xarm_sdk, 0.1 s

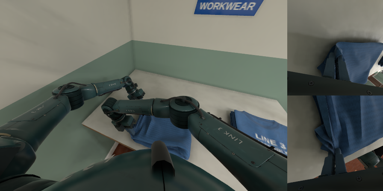R 340 108 33, -11 -42 -90, -17 -88 44, 4. L 545 70 33, -15 -57 -81, -14 -80 59, 5. Base. Head 8 44. Camera 111 11 552, 71 10 -69, 14 -99 0
right.set_servo_cartesian([340.3, 108.0, 32.8, 154.2, 1.7, -11.4])
right.set_gripper_position(29)
left.set_servo_cartesian([545.3, 70.0, 32.6, 143.9, 2.4, -11.7])
left.set_gripper_position(35)
base.move(0.0, 0.0, 0.0)
head.move(7.9, 44.0)

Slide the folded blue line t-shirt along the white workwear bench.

right.set_servo_cartesian([340.7, 108.5, 34.3, 154.2, 1.7, -11.4])
right.set_gripper_position(145)
left.set_servo_cartesian([546.1, 71.2, 35.1, 143.8, 2.4, -11.7])
left.set_gripper_position(151)
base.move(-0.1, 0.1, 0.0)
head.move(8.0, 44.0)
